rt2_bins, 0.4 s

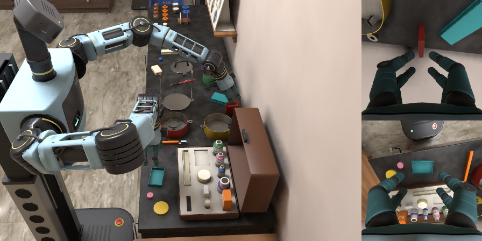R 358 -48 143, 0 0 -100, 14 99 0, 64, tips 19 -40 131, 19 40 131, -19 40 131, -19 -40 131. L 702 323 96, 49 7 -87, -15 99 0, 26, tips 19 21 131, 19 -21 131, -19 -21 131, -19 21 131. Base. Camera 421 -831 1013, 3 74 -68, 100 -4 0

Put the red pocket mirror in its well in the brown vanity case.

0 128 128 128 128 128 128 108 128 128 128 128 128 128 128 128 128 128 128 128 126 128 99 130 128 126 195 128 128 128 128 128 128 128 128 128 128 128 128 128 128 128
